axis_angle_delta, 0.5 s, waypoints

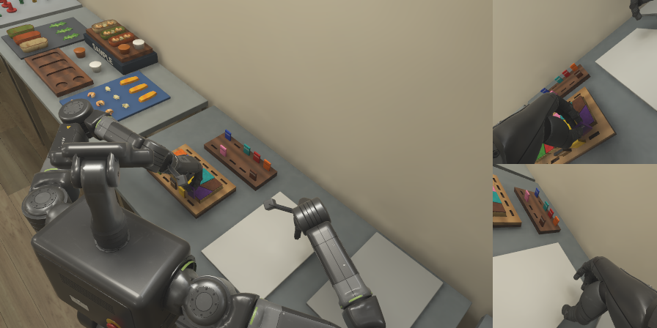R 392 -298 113, 0 1 -100, 98 18 0, 34, tips 15 13 124, 15 81 126, 6 43 74, -10 40 66, -22 39 60. L 364 54 102, 0 0 -100, -95 31 0, 2, tips 15 -37 124, 23 -55 125, 6 -53 126, -10 -41 57, -22 -41 52. Base. Camera -225 -393 986, 63 28 -73, 47 -88 6

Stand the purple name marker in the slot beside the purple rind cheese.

right position: 0.0 0.0 -0.1; gripper: 3.4; thumb: 0.0 0.0 0.0; index: 0.0 0.0 0.0; middle: 0.0 0.0 0.0; ring: 0.0 0.0 0.0; little: 0.0 0.0 0.0
left position: -1.5 0.1 -2.1; rotation: 0.23 0.97 -0.05 0.7; gripper: 0.0; thumb: 0.1 -1.1 -0.4; index: 0.0 0.5 -0.2; middle: 0.0 0.6 -0.3; ring: 0.0 -0.2 -0.1; little: 0.0 -0.1 -0.1
base: 0.0 0.0 0.0
